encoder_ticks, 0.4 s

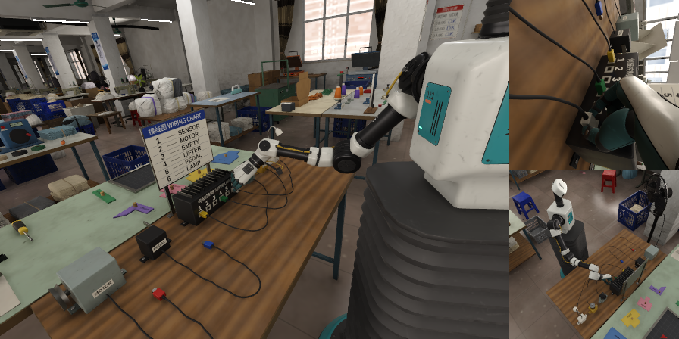R joints 24 22 77 52 -58 -90, 604 -342 48, 57 -22 -79, 40 92 3, 5, tips 16 32 124, 17 60 125, 6 45 63, -10 43 56, -22 42 51. Torso joints 386. Base. Camera 331 510 563, 19 -88 -43, -98 -17 -9
2322,2304,2924,2635,1386,1021,5,16,32,124,17,60,125,6,45,63,-10,43,56,-22,42,51,386,0,0,2048

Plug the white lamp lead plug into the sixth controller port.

2332,2305,2909,2635,1394,1010,0,17,49,118,19,42,119,6,45,63,-11,43,56,-21,41,51,386,0,0,2048
